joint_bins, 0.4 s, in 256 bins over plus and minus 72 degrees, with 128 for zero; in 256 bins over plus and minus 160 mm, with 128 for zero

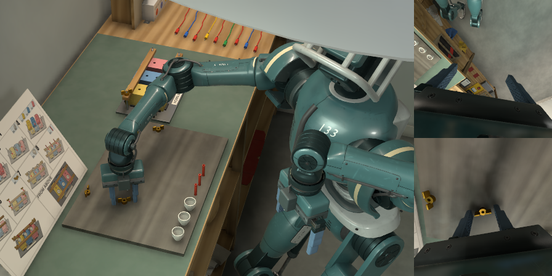R joints 74 39 -81 81 -102 87 143, 533 -229 30, 0 0 -100, -98 22 0, 48. L joints -10 129 39 116 -44 93 -136, 323 263 345, 0 0 -100, 0 100 0, 110. Torso joints 400. Base. Camera 879 947 1336, -34 -67 -66, -91 42 4

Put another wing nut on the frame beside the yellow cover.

128 128 128 128 128 128 128 0 128 128 128 128 128 128 128 255 128 128 128 128
